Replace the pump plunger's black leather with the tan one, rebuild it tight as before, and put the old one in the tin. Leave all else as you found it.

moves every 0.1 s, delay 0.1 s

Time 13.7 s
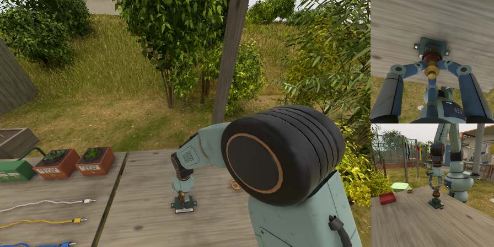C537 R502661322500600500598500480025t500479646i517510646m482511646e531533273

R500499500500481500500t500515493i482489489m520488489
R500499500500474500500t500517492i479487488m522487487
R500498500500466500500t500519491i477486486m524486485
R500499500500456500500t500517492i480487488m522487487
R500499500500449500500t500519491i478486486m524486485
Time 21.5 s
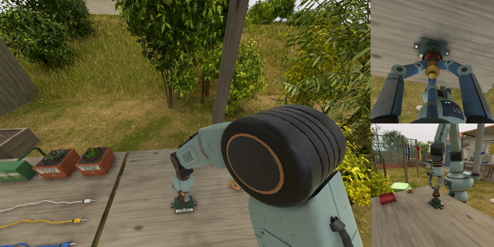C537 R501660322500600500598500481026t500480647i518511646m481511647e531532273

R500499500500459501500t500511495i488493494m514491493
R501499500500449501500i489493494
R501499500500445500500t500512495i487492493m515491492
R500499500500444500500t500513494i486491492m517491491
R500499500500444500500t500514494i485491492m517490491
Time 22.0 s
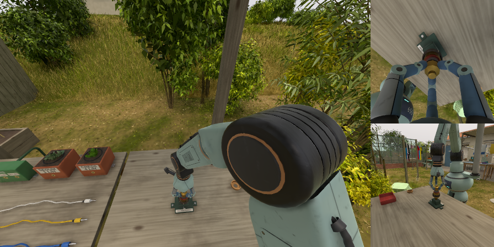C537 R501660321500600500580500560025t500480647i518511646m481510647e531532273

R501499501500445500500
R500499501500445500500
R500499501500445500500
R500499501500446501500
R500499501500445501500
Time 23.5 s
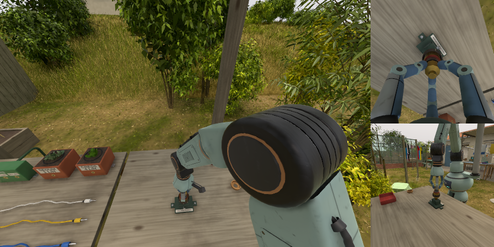C537 R502660322500600500417500445025t500480647i518511646m482510647e531532273

R500499500500445501500
R499499500500445501500i485489492
R500499500500445500500
R500500500501451500500
R500500500500462500500
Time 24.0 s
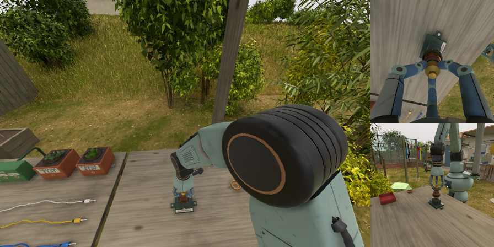C537 R502660322500600500504500400025t500480647i518511646m482510647e531532273

R500499500500476500500t500511495i488491493m514492493
Rt500510496i490493495m512493495
R500500500500498500500
hold
hold
R500500500500503500500t500505498i495496497m506496497
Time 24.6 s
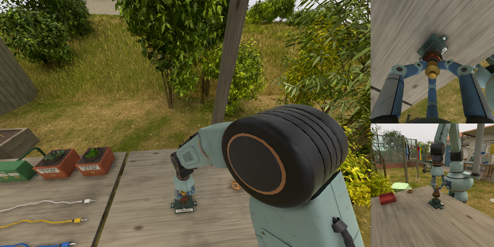C537 R501660322500600500532500405026t500480647i518511646m481511647e531532273

R500500500500508500500t500499500i499500500m501500500
R500500500500517500500t500498500i502501500m498501500
R500500500500526500500t500496500i503502500m496501500
R500500500500538500500t500494500i505504500m494502500
R500500500500548500500t500494500i505503500
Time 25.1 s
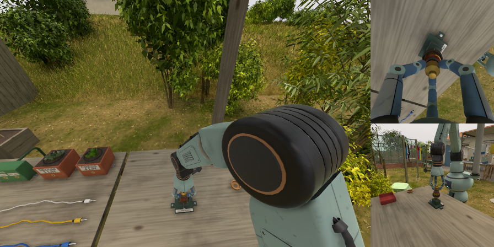C537 R501660322500600500493500400034t500475647i522513647m478513647e531532273

R500500500500553500500t500497500i502501500m498501500
R500500500500554500500
R500500500500554500500
R499500500500554500500
R499500500500553500500
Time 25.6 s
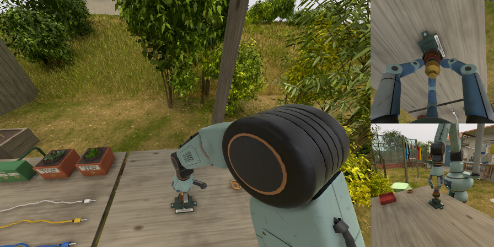C537 R501660322500600501417500444040t500472647i524514647m476514647e531532273

R500500500499553500500
R501500500499553500500
R500500500500553500500
R500500500500554500500
R500500500500553500500
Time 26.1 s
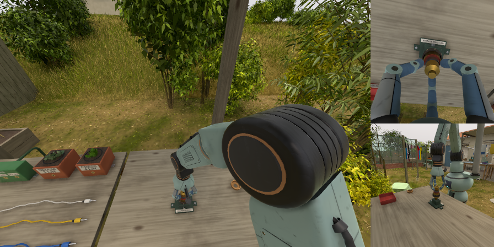C537 R501660322500600500412500548040t500472647i524514647m476514647e531532273

R500500500500553500500
R500500500500553500500
R500500500500553500500
R500500500500554500500
R500500500500554500500
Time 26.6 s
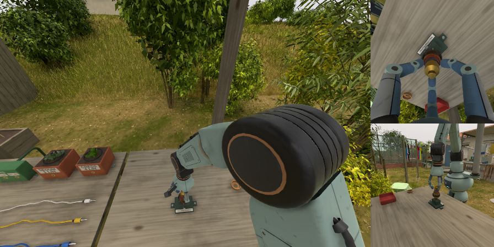C537 R501660322500600500493500600040t500472647i524514647m476514647e531532273

R500500500500554500500
R500500500500553500500
R500500500500553500500
R500500500500554500500
R500500500500554500500
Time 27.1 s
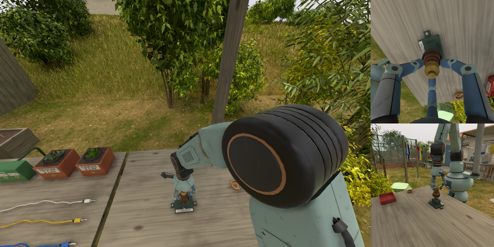C537 R501660322500600500581500559040t500472647i524514647m476514647e531532273

R500500500500552500500
R500500500500552500500
R500500500500543500500
R500500500500530500500
R500500500500516500500
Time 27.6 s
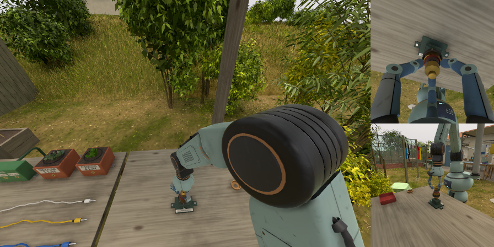C537 R501660322500600500598500480040t500472647i524514647m476514647e531532273

hold
hold
R500500500500500500500t500506499i496498500m506497499
hold
Rt500505500i496497500
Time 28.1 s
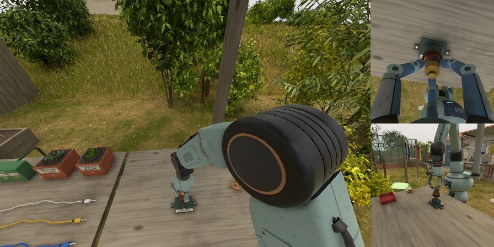C537 R501660322500600500597500475035t500475647i522513647m478513647e531532273

Rt500504500i496497500m505497500
Rt500504500i496497500m501500500
Rt500499500i498499500m499500500
R500500500t500505498i494497497m507496497
Rt500509496i489494494m513493494
R500500500500499500500t500510496i489493494m513492494
R500499500500492500500m512493494
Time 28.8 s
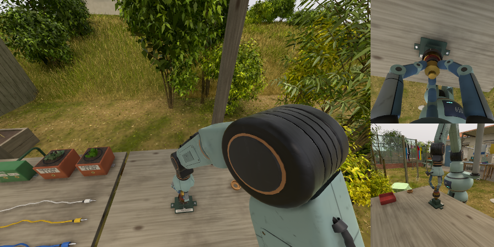C537 R501660322500600500597500476026t500479646i518510646m481511647e531532273

R500498500500483500500
R500498500500467500500
R500499500500453500500t500510496i488493494m514493493
R500499500500447500500t500511495i486492493m516492492
R500498500500445500500t500513494i485491492m517491491
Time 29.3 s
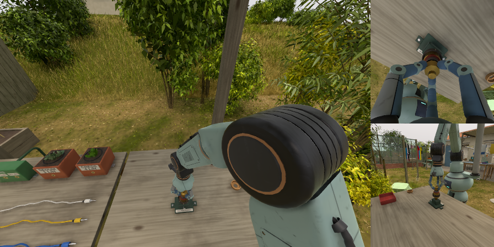C537 R501660322500600500591500541026t500479646i518510646m481510646e531532273

R500499500500444500500
R500499500500445501500
R500498500500446501500
R500499500500445500500
R500499500500444500500
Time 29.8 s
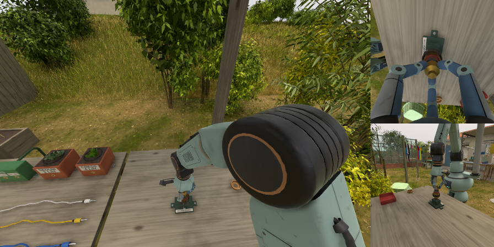C537 R501660321500600500522500598025t500479646i518510646m481510646e531532273

R500499500500445500500
R500499500500445500500
R500499500500444500500
R500499501500445500500
R500499501500446500500
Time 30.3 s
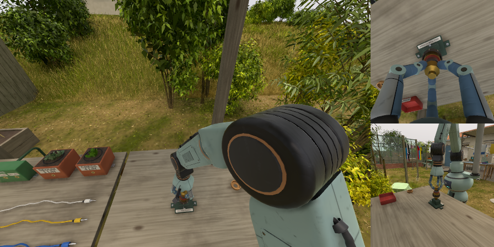C537 R501660321500600500427500568025t500479646i518510646m481510646e531532273

R500499500500445500500
R500499500500444500500
R500499500500444500500
R500499500500445500500
R500499501500445500500
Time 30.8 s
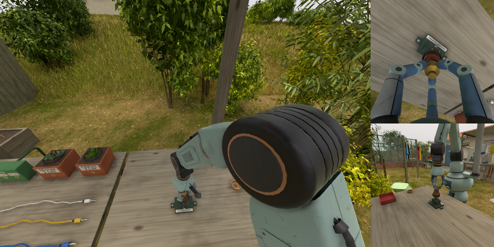C537 R501660321500600500407500463025t500479646i518510646m482510646e531532273

R500499501500445500500
R499499500500445500500
R499499500500445501500
R500499500500444501500
R500499500500447500500
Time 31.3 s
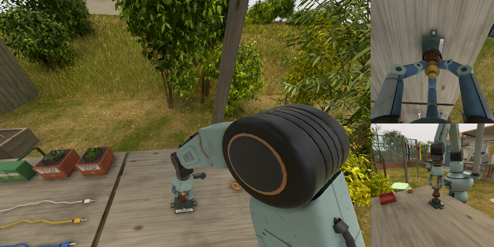C537 R501660321500600500474500403025t500480646i518510646m482510646e531532273

R499499500500457500500
R499499500500469500500
R500499500500483500500
hold
hold
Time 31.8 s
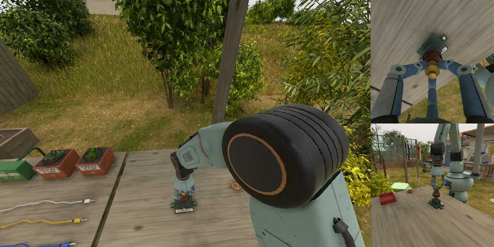C537 R501660322500600500533500405025t500480646i518510646m482510646e531532273

R500499500500504500500t500509496i488493494m512493494
R500499500500508500500t500503499i496497498m504498498
R500499500500517500500t500499500i501501500m499500500
R500500499500527500500t500497500i502502500m497501500
R500500499500539500500t500495500i503503500m496502500
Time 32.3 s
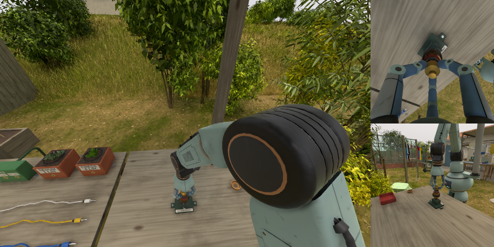C537 R501660321500600500508500400030t500477646i520511647m481512646e531532273

R500500500500548500500
R500500500500552500500i502502500m497501500
R500500500500553500500t500499500i502501500
R500500500500553500500t500499500
R500500500500553500500
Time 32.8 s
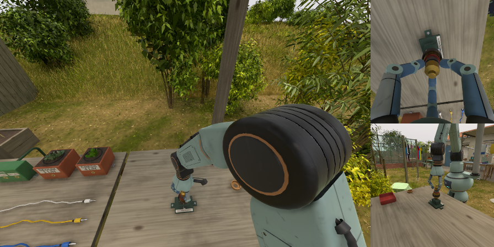C537 R501660321500600500423500436037t500473646i523513647m477513646e531532272

R500500500500554500500t500499500
R500500500500554500500
R500500500499553500500
R500500500499553500500
R500500500500554500500
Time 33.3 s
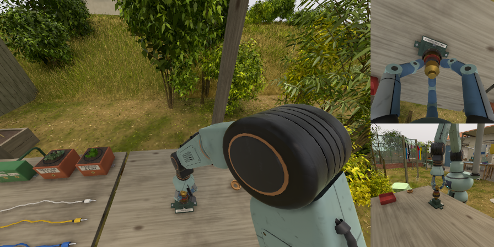C537 R501660321500600500402500521038t500473646i524514647m477513646e531532272

R500500500500553500500
R500500500500554500500
R500500500500554500500
R500500500500553500500
R500500500500553500500
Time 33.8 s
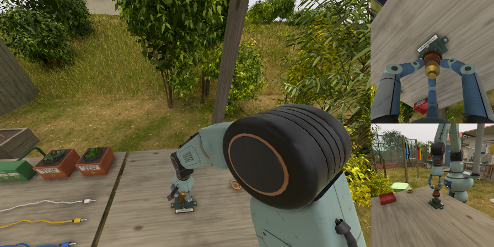C537 R501660321500600500474500596038t500473646i524514647m477513646e531532272

R500500500500553500500
R500500500500553500500
R500500500500553500500
R500500500500554500500
R500500500500554500500
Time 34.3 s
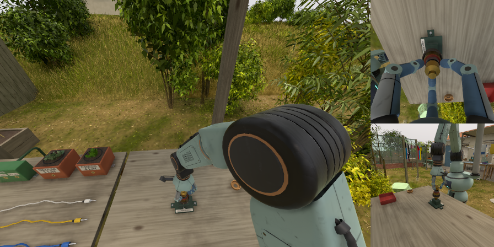C537 R501660321500600500559500580038t500473646i524514647m477513646e531532272

R500500500500553500500
R500500500500553500500
R500500500500551500500
R500500500500542500500
R500500500500530500500
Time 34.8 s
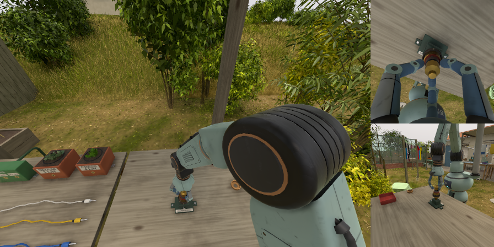C537 R501660321500600500600500490038t500473646i524514647m477513646e531532272

R500500500500516500500
R500500500500506500500
R500500500500501500500
hold
Rt500504500i496498500m504498500
hold
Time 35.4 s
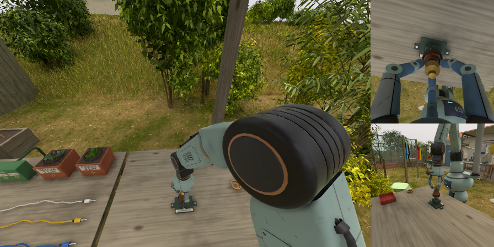C537 R501660321500600500597500476038t500473646i524514647m477513646e531532272

Rt500504500i496498500m504498500
Rt500504500i496498500m504498500
Rt500504500i496497500m504498500
Rt500499500i499500500m501500500
Rt500504498i493496497m506496497
R500500500t500509496i487493494m512493494
R500500500500499500500t500513494i483490491m516491491
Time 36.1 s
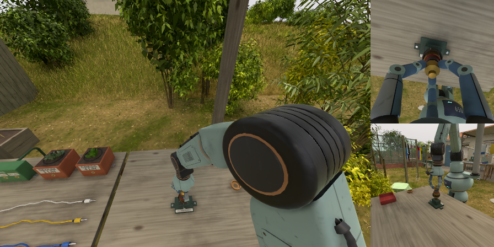C537 R501660321500600500597500476027t500478646i519511647m482511646e531532272

R500499500500492500500t500512495
R500498500500483500500
R500498500500467500500
R500498500500452500500
R500498500500446500500
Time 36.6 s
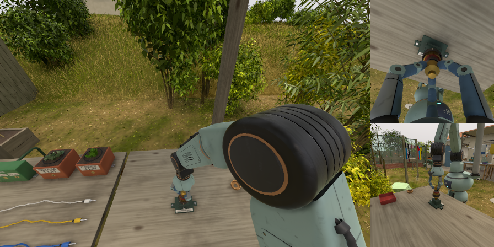C537 R502660321500600500599500512025t500479646i518511646m482510646e531532272

R500498500500445500500
R500498500500446500500
R500499500500445500500
R500499500500444500500
R500498500500445500500
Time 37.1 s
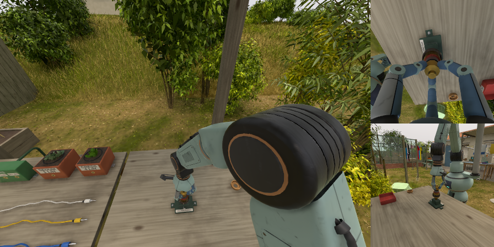C537 R502660321500600500540499592025t500479646i518511646m482510646e531532272

R500499500500445500500
R500499500500445500500
R500499500499445500500
R500499500499445500500
R500499500500445500500
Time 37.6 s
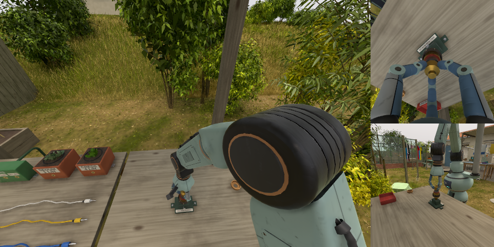C537 R501660322500600500451500587025t500479646i518511646m482510646e531532272

R500499499500444500500
R500499499500444500500
R500499500500445500500i486490491m516493492
R500499500500445500500
R500499500500445500500
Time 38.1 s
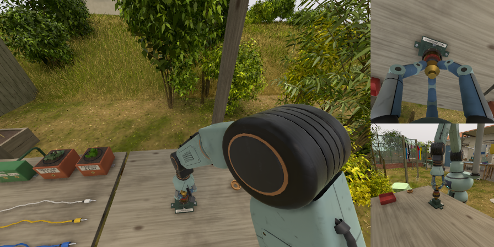C537 R501660321500600500400500493025t500479646i518510646m482510646e531532272

R500499500500444500500
R500499500500445500500
R500499500500445500500
R500499500500445500500
R500499500500445501500
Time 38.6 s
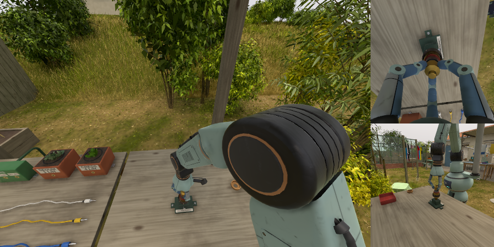C537 R501660321500600500446500416025t500479646i518510646m482510646e531532272

R500499500500447501500
R500499500500456500500
R500499500500469500500
R500499500500484500500
R500499500500494500500
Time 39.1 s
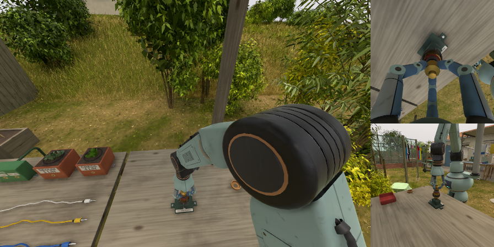C537 R501660321500600500531500405025t500479646i518510646m483511646e531532272

hold
hold
R500499500500504500500t500508497i488493495m511493495
R500499500500509500500t500503499i496497498m504498498
R500499500500517500500t500499500i501501500m499500500
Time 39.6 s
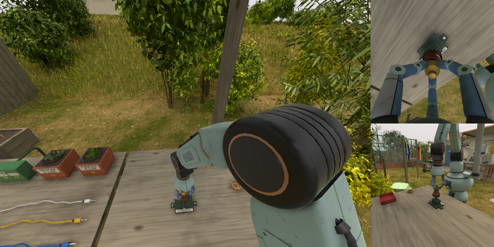C537 R501660321500600500531500405025t500479646i519510646m483511646e531532272

R500499500500526500500t500497500i502502500m497501500
R500500500500539500500t500496500i503502500m496502500
R500500500500548500500m497501500
R500500500500552500500
R500500500500553500500t500499500i501501500m498501500
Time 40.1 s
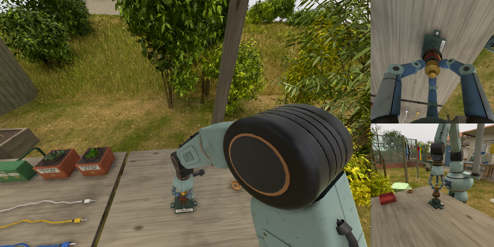C537 R501659321500600500473500404034t500475646i522512647m479513646e531532272

R500500500499554500500t500498500i501501500m498501500
R500500500499553500500i501501500
R500500500500554499500i501501500
R500500500500553499500
R500500500500553500500
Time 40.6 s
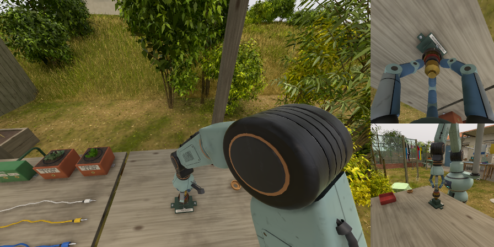C537 R501659321500600500402500481038t500473646i524513647m477514646e531532272

R501500500500553500500
R500500500500553500500m499500500
R500500500500553500500
R500500500500553500500
R500500500500554500500
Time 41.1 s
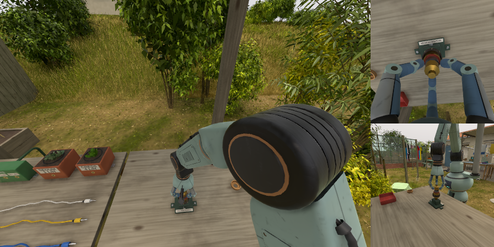C537 R501659321500600500423500564039t500472646i524514647m476514646e531532272

R500500500500554500500
R500500500500554500500
R500500500500553500500
R500500500500554500500
R500500500500554500500
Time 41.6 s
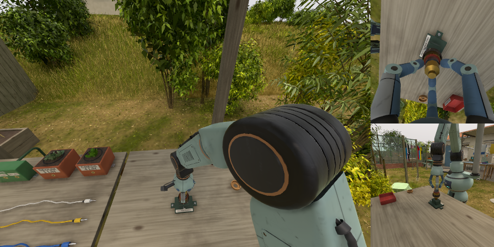C537 R501659321500600500513500599039t500472646i524514647m476514646e531532272

R500500500500554500500
R500500500500554500500
R500500500500554500500
R500500500500553500500
R500500500500551500500
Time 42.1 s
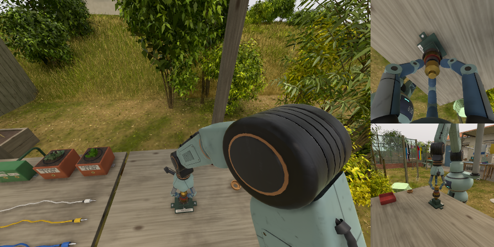C537 R501659321500600500591500542039t500472646i524514647m476514646e531532272

R500500500500543500500
R500500500500531500500
R500500500500516499500
R500500500500505499500
hold
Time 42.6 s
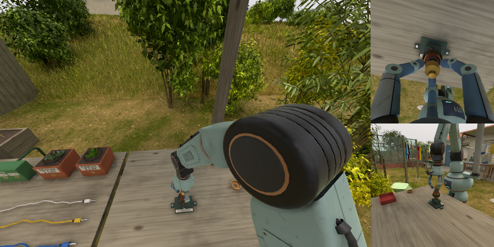C537 R501659322500600500597500476039t500472646i524514647m476514646e531532272

hold
Rt500504500i496498500m504498500
hold
Rt500504500i496498500
Rt500504500i496497500m504498500
Rt500504500i496497500m504498500
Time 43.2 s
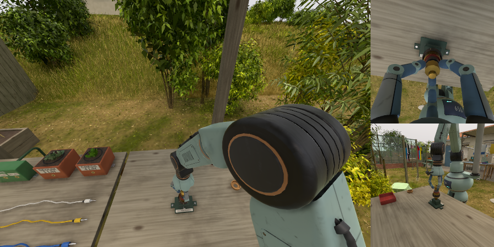C537 R501659321500600500597500476032t500476646i521512647m479512646e531532272

Rt500504500i498499500m504498500
Rt500502499i496498498m503498498
Rt500507497i489494495m509494495
Rt500511495i483490491m515491492
Rt500512495i483490491m516491492
R500499500500499500500
R500498500500492500500
R500496500500483500500
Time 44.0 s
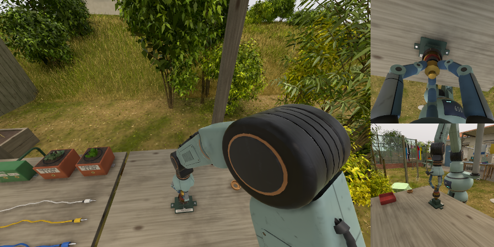C537 R501659321500600500597500478025t500479646i518510646m482510646e531532272

R500496500500467501500
R500496500500453501500
R500496500500446500500
R500497500500445500500
R500497499500445500500
